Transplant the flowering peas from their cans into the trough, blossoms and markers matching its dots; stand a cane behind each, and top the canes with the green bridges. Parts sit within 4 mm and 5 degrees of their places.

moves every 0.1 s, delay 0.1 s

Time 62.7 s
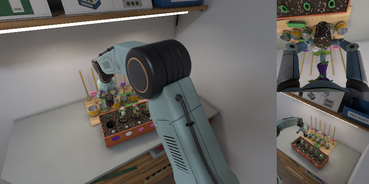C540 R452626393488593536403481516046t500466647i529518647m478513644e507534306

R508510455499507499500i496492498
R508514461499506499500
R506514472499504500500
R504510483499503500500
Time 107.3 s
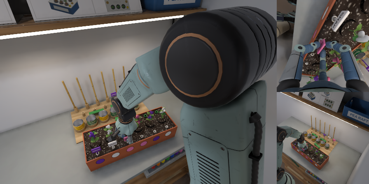C540 R483646338498600508460492591017t500483647i514508646m486508646e521519287

hold
R500491501t500494500i506503500m494503500
R500480501
R500467501501500500500
R500458502
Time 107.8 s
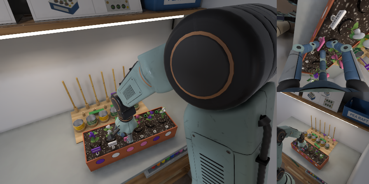C540 R484642338498600508460492591025t500479647i518510646m482510646e523518284

R501457507502499501500
R501463514502499502500
R500478523502499501500
R497492532503499501500
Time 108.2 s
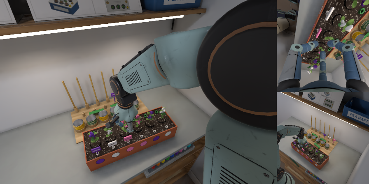C540 R484625342496599511459489591030t500477647i520511646m480511646e529515276

R491500541503499501500
R486501547503499501500
R482501550503499501500
R480502550503499502500
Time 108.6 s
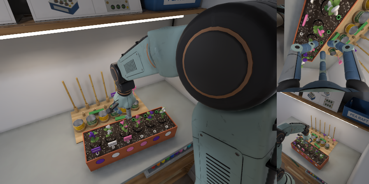C540 R480623358494599514458485589030t500477647i520511646m480511646e524518285

R480504548503499502500
R480506548503499502500
R479510549503498502500
R480513549504499502500
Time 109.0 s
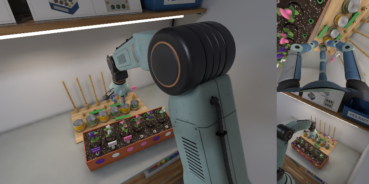C540 R471624380492598517457481588030t500477647i520511646m480511646e517527301

R481515549504499502500
R482516548503499502500
R481517548503499501500
R481518546504499501500
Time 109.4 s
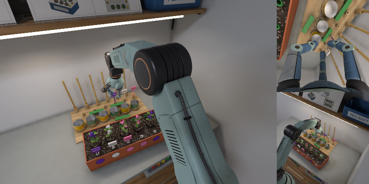C540 R463630401489597520456477587030t500477647i520511646m480511646e509541316

R483518544504499502500
R485516540503499502500
R488512530503499502500
R492508520
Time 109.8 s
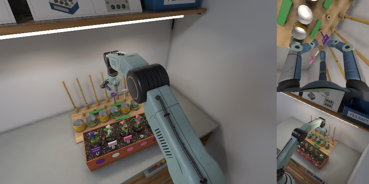C540 R455638420487596524455473585030t500477647i520511646m480511646e504562330

R496503509
R499501503
hold
hold
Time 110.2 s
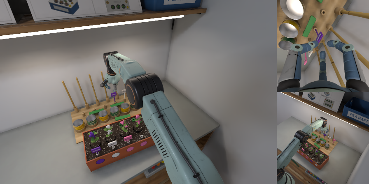C540 R453639426486596525455471584030t500477647i520511646m480511646e502570333

hold
R499508501
R499516503
R499521503
R500521502
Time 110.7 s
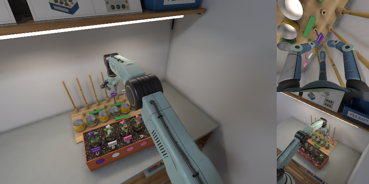C540 R453643426486596525455471584030t500477647i520511646m480511646e502572334

R500520500
R500515500
R500508500
hold
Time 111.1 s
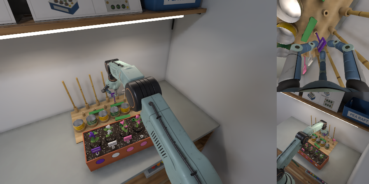C540 R452651427486596525455471584030t500477647i520511646m480511646e501575335

R500501500
hold
Rt500505500i496498500m504498500
hold
Rt500505500m504498500
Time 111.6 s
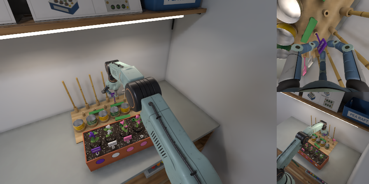C540 R452652427486596526455471584026t500480647i519510646m481510646e501575335

Rt500505500i496498500m504498500
Rt500505500i496498500m504498500
Rt500505500i496498500m504498500
Rt500505500i496498500m504498500
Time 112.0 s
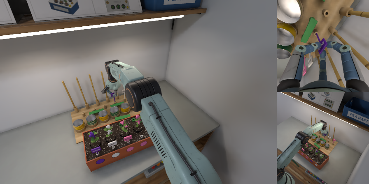C540 R452652427486596526455471584015t500486647i514508646m486508647e501575335

Rt500500499i496498500m504497500
Ri496497500m505497500
Rt500499499i495496499m505496499
Ri495496499m505496499
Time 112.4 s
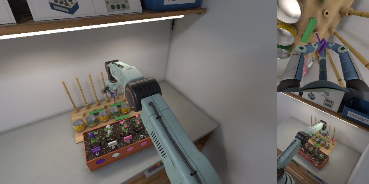C540 R452652427486596526455471584010t500485647i511507647m490506647e501575335

Ri495497499m505496499
Ri495497500m505497500
Ri498499499m502498499
Rt500505498i495496496m506496496
Rt500509496i491494493m510494493
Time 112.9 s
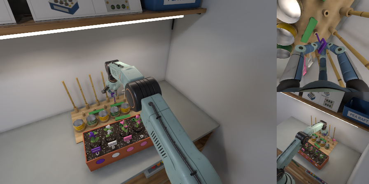C540 R452652427486596526455471584005t500484647i507505648m493504648e501575335

Rt500510495i489493492m511493492
Rt500509496i490494493
hold
hold
R500491501i490494494
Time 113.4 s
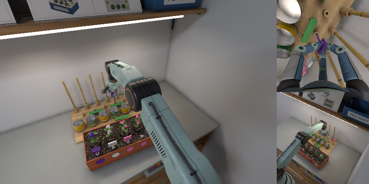C540 R453652427486596525455471584003t500486646i506504646m494504646e501575335

R500481501
R499474501
R500471500
R502470497499500499500
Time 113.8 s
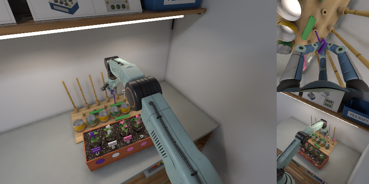C540 R452645427486596525455471584003t500486646i506504646m494504646e502574335

R507470492498501499500
R516472482498501499500
R525473471498501499500
R531474464498501499500
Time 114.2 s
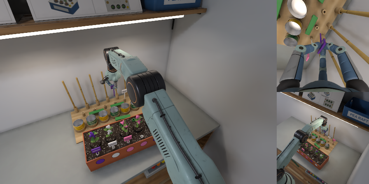C540 R456632423487596524455473585002t500486646i506503646m494503646e504564331

R533477462497501499500
R535478461497500499500
R535480461497500498500
R535479461496501498500
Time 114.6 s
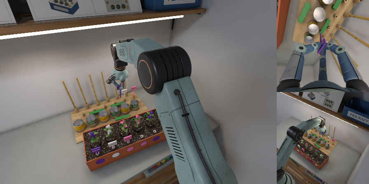C540 R470622407488597521456476586002t500486646i506503646m494503646e514540317

R534479461496501498500
R534479461497501498500
R534479461497501498500
R535479462496501498500
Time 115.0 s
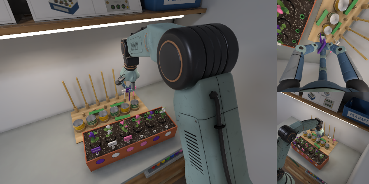C540 R485613390491598518456480588002t500485646i506503646m494503646e523525301

R534479462496501499500
R534479462496501499500
R535480461496501498500
R536486462496501498500
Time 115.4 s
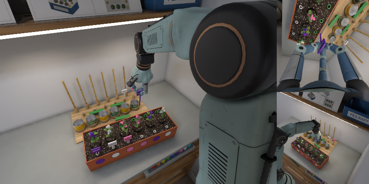C540 R501604373492599514457484589002t500485646i506503646m494503646e531517284

R536495463496502498500
R532513471496502497500
R526530480496501497500
R517542491496501498500
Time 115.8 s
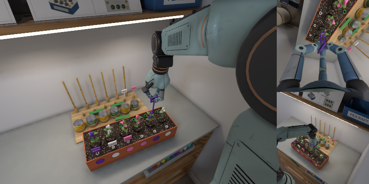C540 R516602358495599510459489591002t500485646i506503646m494503646e536513271

R510544498497501499500
R505536501498501499500
R503524501499501499500
R501511501
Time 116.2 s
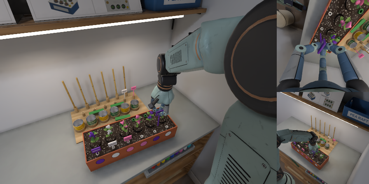C540 R522620354497600505460494592002t500485646i506503646m494503646e536514276

hold
R500500500
hold
hold
R494503498
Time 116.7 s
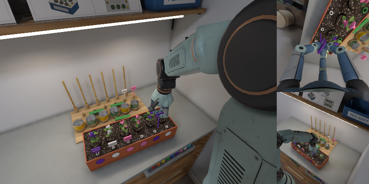C540 R522623355498600505461494592002t500485646i506503646m494503646e535515278

R489508497501499501500
R491512497
R495514498
R498516499
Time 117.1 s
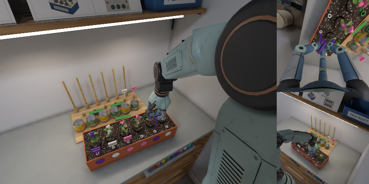C540 R519626354497600506460493591002t500485646i506503646m494503646e535515279

R500517500
R500521500
R500526500
R500526500
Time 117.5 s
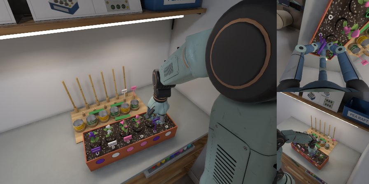C540 R518634354497600506460493591002t500485646i506503646m494503646e534516284

R500525500501500500500
R500520500
R500513500
R500507499
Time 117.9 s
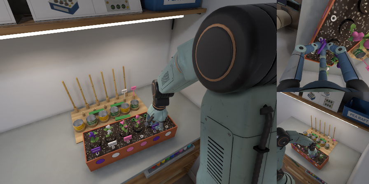C540 R518644354497600507460493591002t500486646i506503646m494503646e532519290

hold
hold
hold
Rt500504498i495497497m505497497
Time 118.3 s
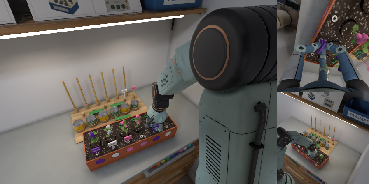C540 R518646353497600507460493591002t500486646i506504646m494503646e532519292

Rt500499500i500499500m501500500
Rt500498500i502501500m498501500
Rt500496500i504502500m497502500
Rt500496500m497502500
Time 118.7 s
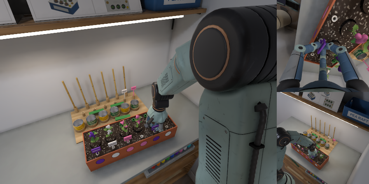C540 R518646353497600507460493591006t500484647i507505646m493504646e532519292

R500500500t500498500i503501500m497501500
Rt500502500
Ri504502500m495502500
hold
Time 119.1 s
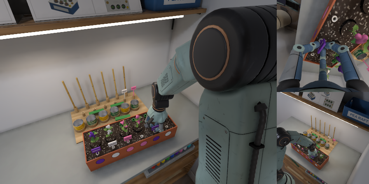C540 R518646353497600507460493591012t500482647i511506646m490506646e532519292

Ri504502500m496502500
Ri502501501
hold
hold
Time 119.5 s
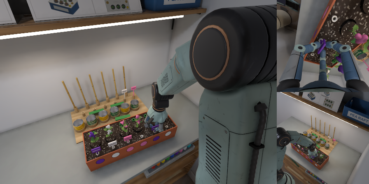C540 R518646353497600507460493591017t500483647i514508646m486508646e532519292

R500490500t500494500i505503500m495504500
R500479501
R500466501i505503500
R500456503501499500500t500498500
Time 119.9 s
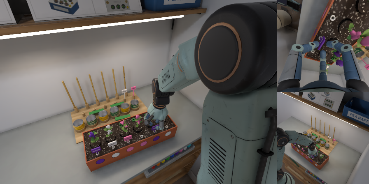C540 R518640354497600507460493591026t500478647i518510647m482511646e533518289

R499457507502499501500
R498465513503499502500
R497480523503499501500
R495493533503499501500
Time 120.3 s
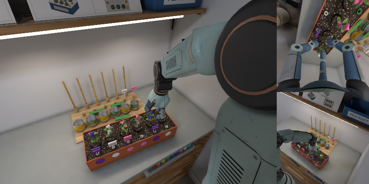C540 R518623358495599510459488590029t500477647i520511647m481512646e535515279

R490500543502499501500
R487501549502499501500
R485501552503499501500
R484501553503499502500
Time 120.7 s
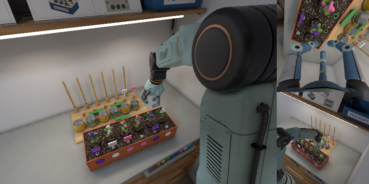C540 R513623377494599513457486589030t500477647i520511647m481512646e532519291

R483503552503499502500
R482506551504499502500
R481509551504499502500
R480512550504499502500
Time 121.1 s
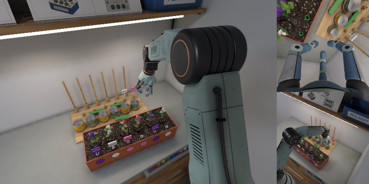C540 R505624400491598517456481588030t500477647i520511647m481512646e529529308

R479515549504499501500
R479516549504499501500
R479517548504499502500
R479518547504499502500
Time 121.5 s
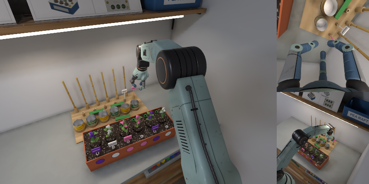C540 R496631421489597520455477586030t500477647i520511647m481512646e524545325

R480518546504499502500
R481517543504499502500
R486513532
R491509521503500501500
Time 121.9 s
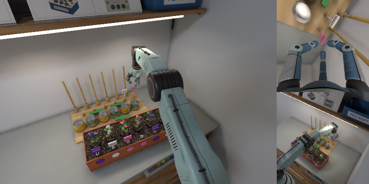C540 R488638440487596524455473585030t500477647i520511647m481512646e520569340

R495504510503500501500
hold
hold
hold
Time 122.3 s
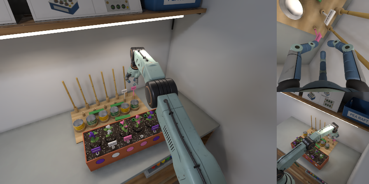C540 R486639444486595526455470584030t500477647i520511647m481512646e518581344

hold
hold
R501508502
R503516503
R503521503
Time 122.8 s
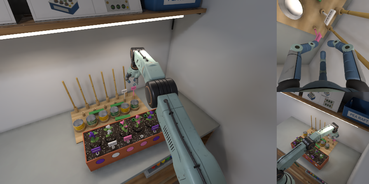C540 R486641444486595527455470584030t500477647i520511647m481512646e518582344

R501521502499500500500
R500519500
R500516500
R500509500
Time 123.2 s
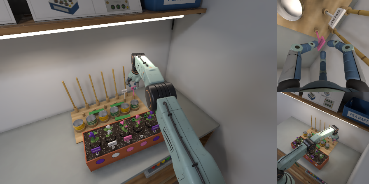C540 R487650445486596525455471584030t500477647i520511647m481512646e519586345

hold
hold
hold
Rt500505500i495497500m503497500
hold
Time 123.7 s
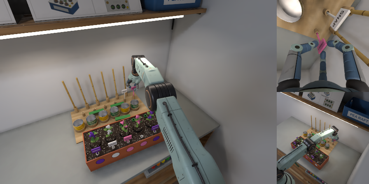C540 R487652445486596526455471584029t500477647i520511647m481512646e519587345

Rt500505500m504498500
Rt500505500i495497500m504498500
Rt500505500i495497500m504498500
Rt500505500i495497500m504498500
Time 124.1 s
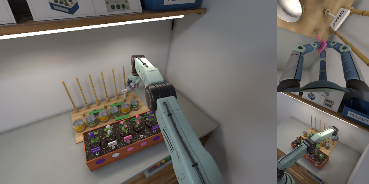C540 R487652445486596526455471584017t500484647i514508647m485509646e519587345

Rt500505500i495497500m504498500
Rt500500499i499499499m504497500
Rt500499499m504497500
Rm505496499
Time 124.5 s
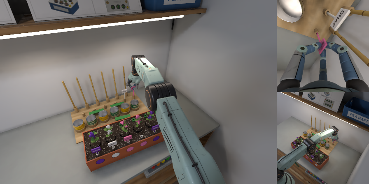C540 R487652445486596526455471584011t500486647i511507647m488507647e519587345

Rm505496500
Rm505496499
Rm505496499
Rt500503499i496498498m504497497
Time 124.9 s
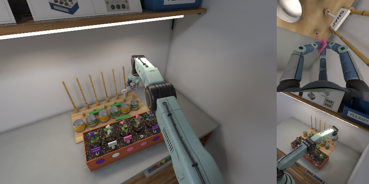C540 R487652445486596526455471584008t500485647i511506646m493505647e519587345

Rt500507497i492496496m507495495
Rt500510496i489494494m510494493
Rt500509496
Rm509493493
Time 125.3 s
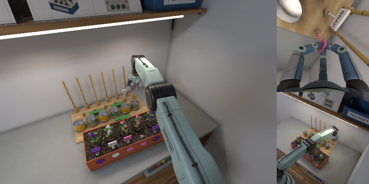C540 R487652445486596526455471584004t500486646i508505645m495505646e519587345

hold
hold
R500491500
R500482501501500500500
R500474501502500500500
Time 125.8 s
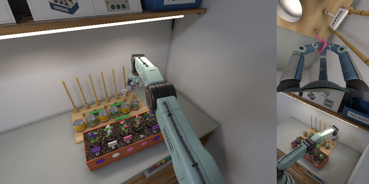C540 R487649445486596526455471584004t500486646i507505645m495504646e519586345

R500471500
R501470496
R502472491499501500500
R505472478497501499500m509494495
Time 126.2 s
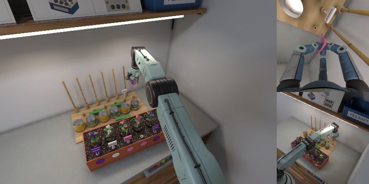C540 R487637444486595527455469584003t500486646i507504644m495504645e519580343

R507473465495500498500
R509474456496500498500
R510477451497501499500
R511479449497501499500
